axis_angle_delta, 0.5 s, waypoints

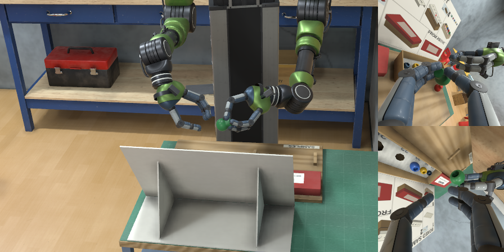R 520 -160 182, 22 72 -66, -72 57 39, 28, tips 0 -23 146, 12 22 147, -12 22 147. L 493 -75 162, 63 -74 -23, -45 -58 68, 8, tips 0 14 144, 12 -7 143, -12 -17 147. Base. Camera 2076 -109 1074, -86 -5 -50, -2 100 -7

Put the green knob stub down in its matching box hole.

right position: -1.6 1.9 2.4; rotation: 0.60 -0.54 0.59 18.8; gripper: 2.7; thumb: 0.0 0.1 0.0; index: 0.0 0.0 0.0; middle: 0.0 -0.1 0.0
left position: 1.3 1.1 2.4; rotation: -0.88 0.40 0.26 24.6; gripper: 0.0; thumb: 0.0 -0.9 -0.3; index: 0.0 0.0 0.0; middle: 0.0 1.4 -0.5
base: 0.0 0.0 0.0
